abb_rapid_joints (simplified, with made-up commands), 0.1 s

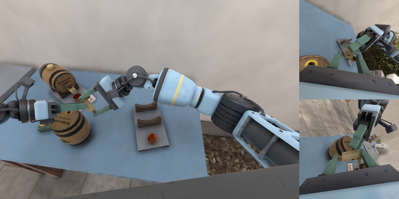R joints 85 8 -72 77 -71 48 -120, 486 172 203, -15 89 -42, 36 45 82, 67. L joints 62 69 -51 116 -68 35 -7, 480 200 216, 36 -82 -45, -59 -57 57, 44. Torso joints 445. Base. Camera 168 -9 594, 63 -8 -77, -12 -99 0
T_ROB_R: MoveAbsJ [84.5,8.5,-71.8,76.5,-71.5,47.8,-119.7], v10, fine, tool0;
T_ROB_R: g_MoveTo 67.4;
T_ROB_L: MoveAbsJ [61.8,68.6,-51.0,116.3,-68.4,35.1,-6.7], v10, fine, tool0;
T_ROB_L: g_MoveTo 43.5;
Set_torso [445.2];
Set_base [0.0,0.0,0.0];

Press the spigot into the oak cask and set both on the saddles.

T_ROB_R: g_MoveTo 57.4;
T_ROB_L: MoveAbsJ [63.0,65.3,-53.1,115.4,-73.2,34.0,-3.6], v150, fine, tool0;
Set_base [0.0,-0.1,0.0];
